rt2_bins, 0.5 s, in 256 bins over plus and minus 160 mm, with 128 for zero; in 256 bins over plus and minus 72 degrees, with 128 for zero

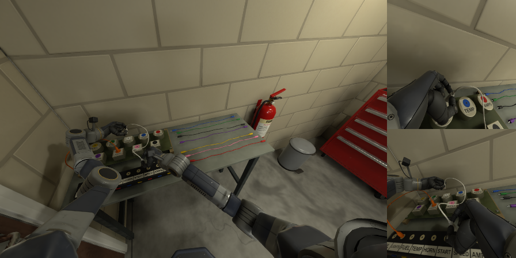R 502 212 99, -3 80 -59, 99 8 6, 1, tips 17 34 106, 19 57 108, 7 44 65, -10 41 58, -21 40 52. L 712 331 116, 21 -79 -58, -97 -24 -2, 1, tips 17 -34 106, 18 -57 108, 6 -44 64, -10 -42 58, -22 -41 53. Base. Camera 119 -6 626, 75 -6 -66, -8 -100 0

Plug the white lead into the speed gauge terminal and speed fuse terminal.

0 128 128 108 128 128 128 255 128 128 128 128 128 128 128 128 128 128 128 128 128 128 128 128 128 114 128 128 128 255 128 128 128 128 128 128 128 128 128 128 128 128 128 128 128 128 128 128
